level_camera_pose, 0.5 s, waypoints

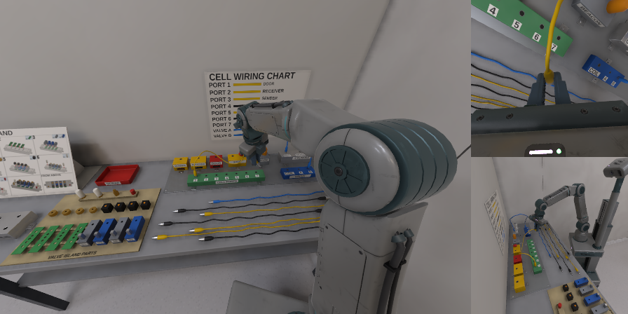R 85 408 509, 18 96 20, 72 -26 64, 13. Base. Head 14 37. Camera 579, 0 61 79, 100 0 0
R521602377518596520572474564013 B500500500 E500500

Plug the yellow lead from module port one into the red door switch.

R493595385501589545590479539000
